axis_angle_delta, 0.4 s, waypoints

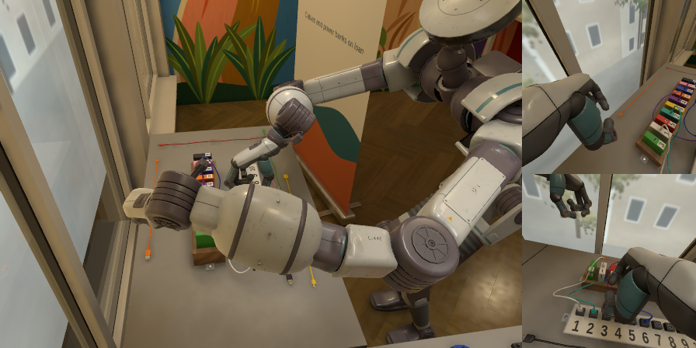R 720 109 149, 11 35 -93, 99 -16 6, 6, tips 24 40 133, 26 77 135, 9 55 93. L 937 258 226, -15 -35 -92, -88 48 -4, 9, tips 24 -37 134, 26 -79 135, 9 -54 93. Base. Camera 811 942 880, -12 -78 -61, -99 15 0

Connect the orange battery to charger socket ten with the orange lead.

right position: 5.5 -5.1 5.9; rotation: -0.91 0.24 0.34 5.4; thumb: 0.0 0.0 0.0; index: 0.0 0.1 0.0; middle: 0.0 0.0 -0.1
left position: 2.2 -1.6 -0.3; rotation: 0.04 -0.05 -1.00 6.9; gripper: 0.9; thumb: 0.0 0.0 0.0; index: 0.0 0.0 0.0; middle: 0.0 0.0 0.0
base: 0.0 0.0 0.0
